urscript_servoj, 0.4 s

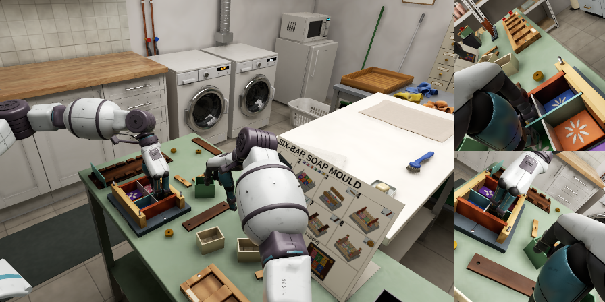R joints 127 60 -71 102 111 -75 -28, 725 -239 134, 0 0 -100, 33 94 0, 81, tips 21 -10 153, 22 128 153, 8 54 94. L joints 133 38 -90 101 123 -65 -48, 677 -15 55, -1 -3 -100, 28 96 -3, 0, tips 22 -48 153, 34 -67 155, 10 -66 155. Torso joints 256. Base. Camera 116 -647 728, 72 46 -52, 56 -83 4
servoj([2.2095, 1.0536, -1.2476, 1.7809, 1.9324, -1.3012, -0.4881]) # right
rq_move(81) # right
set_thumb([0.021, -0.010, 0.153]) # right
set_index([0.022, 0.128, 0.153]) # right
set_middle([0.008, 0.054, 0.094]) # right
servoj([2.3192, 0.6596, -1.5711, 1.7670, 2.1441, -1.1266, -0.8451]) # left
rq_move(255) # left
set_thumb([0.022, -0.048, 0.153]) # left
set_index([0.034, -0.067, 0.155]) # left
set_middle([0.010, -0.066, 0.155]) # left
set_torso([0.256])
set_base([0.000, 0.000, 0.0000])

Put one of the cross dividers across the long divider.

servoj([2.1994, 1.0463, -1.2489, 1.7865, 1.9264, -1.2928, -0.4891]) # right
rq_move(133) # right
set_thumb([0.022, 0.008, 0.153]) # right
set_index([0.022, 0.113, 0.155]) # right
set_middle([0.008, 0.054, 0.093]) # right
servoj([2.3200, 0.6596, -1.5701, 1.7669, 2.1444, -1.1276, -0.8440]) # left
rq_move(254) # left
set_thumb([0.022, -0.046, 0.153]) # left
set_index([0.034, -0.069, 0.155]) # left
set_middle([0.010, -0.068, 0.155]) # left
